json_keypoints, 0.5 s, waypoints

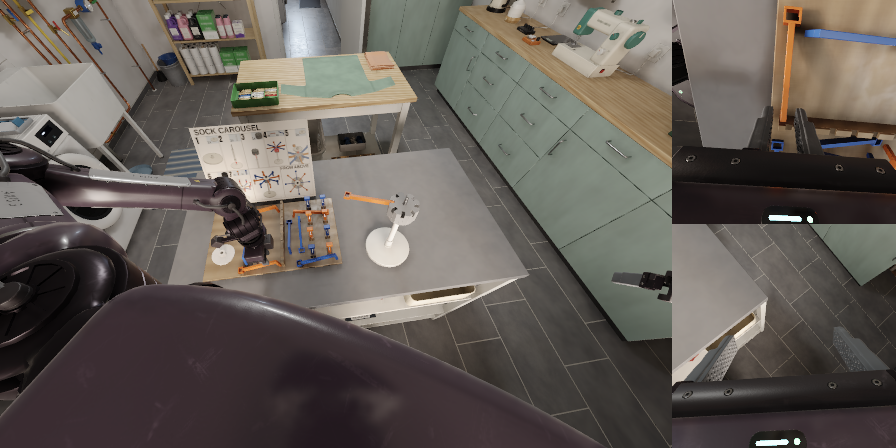R 431 -466 1224, 51 -23 -83, -12 -97 20, 110. L 311 345 951, 0 0 -100, 86 51 0, 24. Base. Head 22 57. Camera 119 26 1610, 50 20 -84, 37 -93 0
{"right": {"points": [369.4, -438.0, 1323.4, 438.3, -402.4, 1211.1, 423.1, -528.9, 1236.8]}, "left": {"points": [310.6, 345.2, 1071.4, 329.6, 355.9, 951.4, 291.8, 333.7, 951.5]}, "base": [0.0, 0.0, 0.000], "head": [0.378, 0.998]}

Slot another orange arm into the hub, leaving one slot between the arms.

{"right": {"points": [369.1, -438.0, 1323.4, 438.0, -402.4, 1211.1, 422.8, -528.9, 1236.8]}, "left": {"points": [310.7, 346.0, 1026.9, 329.8, 356.6, 906.9, 292.0, 334.5, 906.9]}, "head": [0.381, 0.999]}
